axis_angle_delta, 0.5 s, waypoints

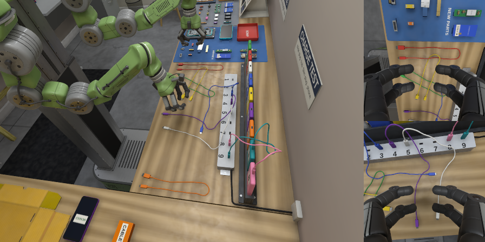R 533 -95 137, 43 -1 -90, -8 -100 -3, 31, tips 19 -26 131, 18 22 130, -18 22 131, -18 -23 130. L 522 291 159, 0 1 -100, 100 -1 0, 36, tips 19 26 131, 18 -26 131, -18 -26 131, -18 26 131. Base. Camera 714 -647 756, -21 58 -78, 98 17 -14

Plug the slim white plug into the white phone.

right position: -6.0 -3.4 -7.0; rotation: 0.05 0.99 -0.14 20.5; gripper: 1.9; thumb: 0.0 0.6 -0.2; index: 0.0 -0.8 -0.2; middle: 0.0 -0.8 -0.2; ring: 0.0 0.9 -0.2
left rotation: 0.99 0.13 -0.04 0.1; gripper: 3.6; thumb: 0.0 0.0 0.0; index: 0.0 0.0 0.0; middle: 0.0 0.0 0.0; ring: 0.0 0.0 0.0
base: 0.0 0.0 0.0
